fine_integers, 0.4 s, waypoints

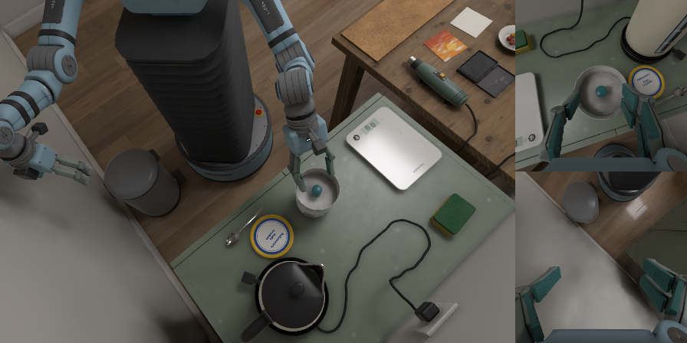R 552 -212 130, 0 0 -100, 0 100 0, 120. L 518 427 147, 46 25 -85, 47 -88 0, 67. Camera 796 378 874, -36 -11 -93, -9 99 -8
55220,-21213,13011,-9,-31412,-4,11997,51777,42693,14697,-28141,-6990,-7940,6742

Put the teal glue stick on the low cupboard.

55267,-21207,12977,-10,-31405,-1,11999,53476,43602,10231,-28109,-7002,-7976,3147
